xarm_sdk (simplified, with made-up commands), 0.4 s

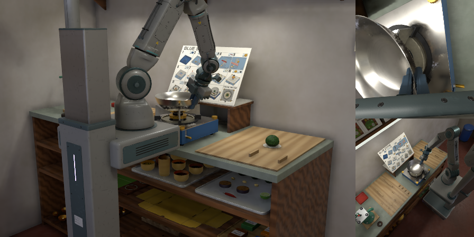R 442 40 156, 6 48 -87, -11 -87 -49, 6. Base. Camera -896 -1044 508, 73 64 -23, 66 -75 0
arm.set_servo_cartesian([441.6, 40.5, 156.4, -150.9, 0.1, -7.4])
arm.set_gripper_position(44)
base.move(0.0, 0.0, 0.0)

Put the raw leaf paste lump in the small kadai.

arm.set_servo_cartesian([441.4, 39.0, 159.3, -151.4, 0.1, -7.4])
arm.set_gripper_position(167)
